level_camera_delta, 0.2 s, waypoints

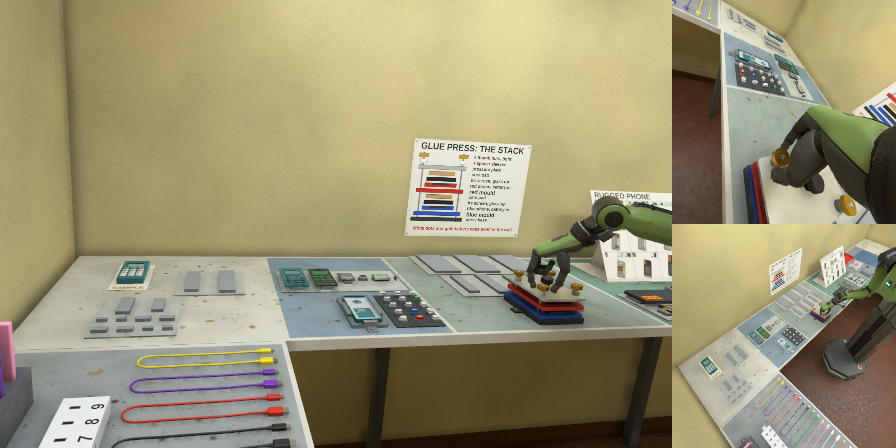R 532 388 1153, -2 100 1, -90 -2 44, 18, tips 15 24 124, 15 70 126, 6 44 74, -10 40 66. Base. Camera 478, 2 23 97, 100 -7 0

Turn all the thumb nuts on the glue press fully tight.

R500500501500500500499t500501500i499500500m500499500r500500500 B500500500
